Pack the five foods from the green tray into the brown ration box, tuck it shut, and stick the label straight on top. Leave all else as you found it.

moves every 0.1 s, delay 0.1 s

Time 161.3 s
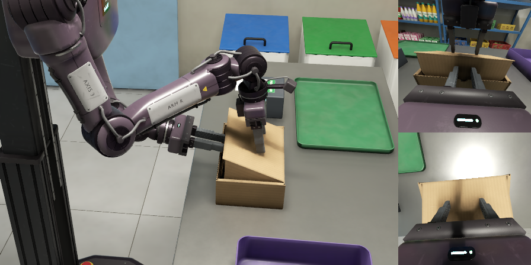C534 R539712549518598498489500401070e453674505 L516714551598518489489500401030e422675622

R497507500 L500498500
R497508500 L497497501
R496510501 L487493503
R496511501 L477489507500500500500
R498508500 L476484520500500503500e489492527
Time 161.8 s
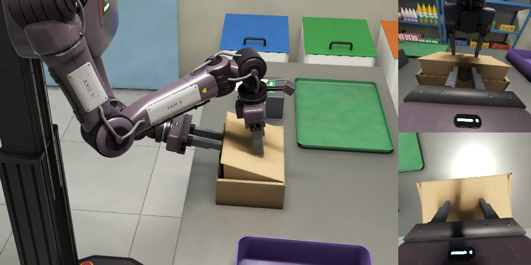C534 R538715549517598498489500401070e452675506 L512712552598518489489500401030e419674625

R498508500 L482480533501500506500
R498509500 L489478543501500508500
R499508500 L493478544501500508500
R499507500 L495480538501500507500
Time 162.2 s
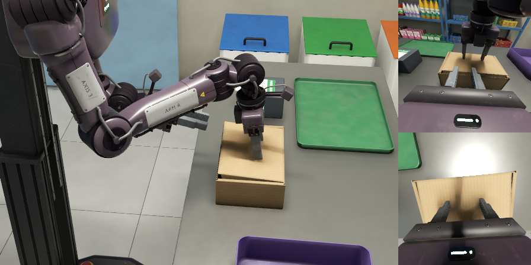C534 R537718549518598498489500401070e451675506 L505704565596526489489500401030e416669640

R499506500 L496485529501500505500
L497492516
L499498504500499501500
L500499499500499500500
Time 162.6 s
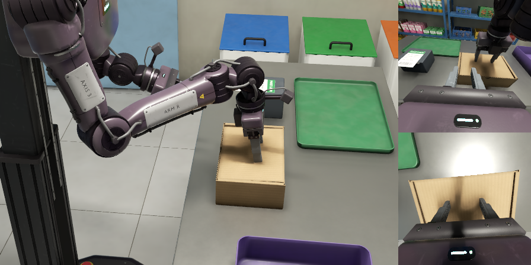C534 R537719549518598498489500401070e450675506 L503698578593534489488500401030e415662653

hold
R499502500 L500500501501501500500
R499494500 L503501511508504500500
R500485500500502500493 L506502521516507499497
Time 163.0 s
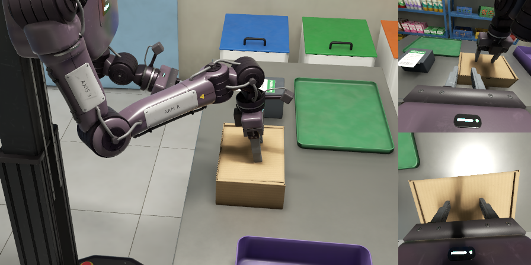C534 R537719549517598498489500401070e450675506 L504698578593534489489500401030e415662653

R502482500501510499500 L508503529521510500500
R502486499502519498485 L509504534524511500500
R502489498502524497500 L509504534524512500500e525473535
R503491498502526497489 L510504534525512500497e527470533
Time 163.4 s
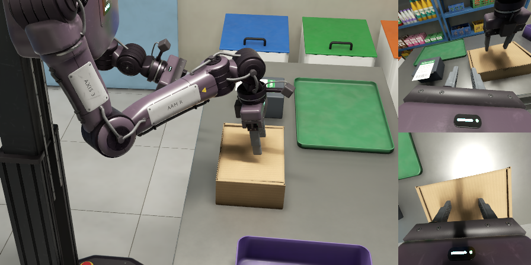C534 R538713549518598496469502405055e454674504 L508700592591539487473534410027e424651670

R503493498502527497500 L510504534525512500500
R502494497502528497492 L510505534525512499500
R502494497502528497500 L510504534525512499500
R502493497502527497492 L509504534525512500500
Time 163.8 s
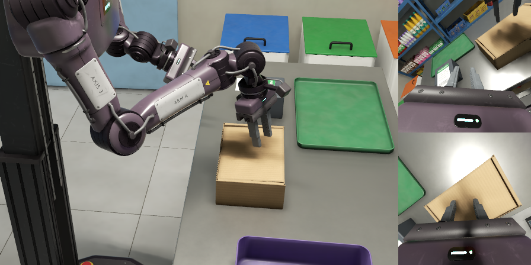C534 R540710548520597491433507426040e460671502 L513702608589544485458564436026e434636682

R502493497503527497500 L509504534525512500500
R502493497503527497492 L510504535525512500497
R502493498502527497500 L510503535525511500500
R502493498502527497492 L509503534525511499496
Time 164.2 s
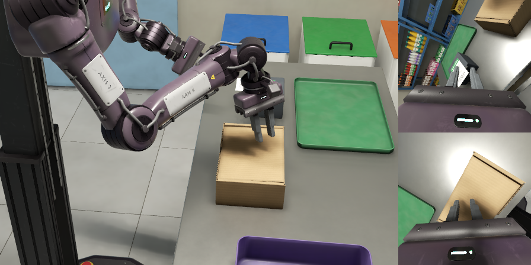C534 R541707547520597486409513461024e467668500 L518704624586550487449582474026e444620688

R501494498502527497500 L507503528521510500500
R501494498502526497496 L505502521515507500500
R501494498502521498500 L502501511508503500500
R500495498502515498500 L500500502503501500500
